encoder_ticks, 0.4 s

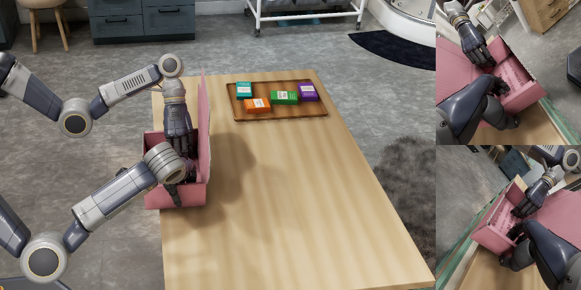R joints 25 54 -44 73 68 -86 -63, 567 -93 893, 18 2 -98, 7 100 4, 44, tips 15 21 124, 21 78 125, 4 81 125, -13 74 122, -28 71 109. L joints -6 54 12 58 27 -109 -84, 572 100 879, 5 3 -100, 3 100 3, 65, tips 16 -7 124, 21 -87 125, 4 -87 126, -12 -87 121, -27 -87 110. Torso joints 533. Base. Camera 524 -1054 1783, 12 79 -61, 99 -14 1
2330,2664,1546,2873,2826,1075,1332,44,15,21,124,21,78,125,4,81,125,-13,74,122,-28,71,109,1975,2662,2188,2713,2356,809,1088,65,16,-7,124,21,-87,125,4,-87,126,-12,-87,121,-27,-87,110,533,0,0,2048

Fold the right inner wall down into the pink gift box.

2315,2678,1537,2823,2825,1074,1281,38,15,27,124,21,78,126,4,80,125,-13,74,122,-28,62,109,1971,2654,2179,2709,2341,823,1087,68,15,-7,124,20,-93,126,4,-87,125,-12,-87,121,-28,-89,109,533,0,0,2048
